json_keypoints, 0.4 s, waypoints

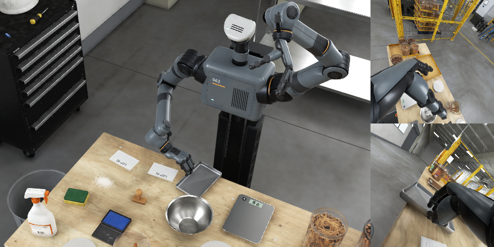R 312 -98 916, 5 41 -91, 10 91 41, 7, tips 17 35 122, 25 59 125, 6 58 125, -14 59 122. L 464 220 1676, 65 -43 -63, -21 -89 40, 96, tips 17 13 122, 29 -106 123, 6 -107 125, -18 -107 121. Camera 1728 506 2653, -67 -30 -68, -44 90 4
{"right": {"points": [306.3, -146.7, 1025.5, 310.7, -110.2, 910.5, 313.3, -85.7, 921.5], "thumb": [16.6, 35.4, 121.7], "index": [24.6, 59.3, 124.6], "middle": [5.6, 58.5, 125.0], "ring": [-13.6, 58.7, 121.5]}, "left": {"points": [386.4, 271.0, 1751.4, 452.3, 167.7, 1698.9, 476.3, 271.5, 1653.0], "thumb": [16.9, 12.8, 121.9], "index": [29.1, -106.1, 123.4], "middle": [5.6, -107.0, 124.6], "ring": [-18.0, -107.0, 121.0]}}

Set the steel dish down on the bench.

{"right": {"points": [304.5, -167.3, 1072.0, 308.1, -136.0, 951.1, 314.7, -76.4, 986.9], "thumb": [16.6, 12.6, 123.5], "index": [26.1, 79.5, 124.6], "middle": [5.6, 79.6, 125.0], "ring": [-15.5, 79.9, 121.1]}, "left": {"points": [386.1, 270.5, 1752.0, 452.0, 167.6, 1698.7, 475.8, 271.7, 1653.4], "thumb": [16.8, 12.7, 121.9], "index": [29.1, -106.0, 123.5], "middle": [5.6, -106.9, 124.6]}}
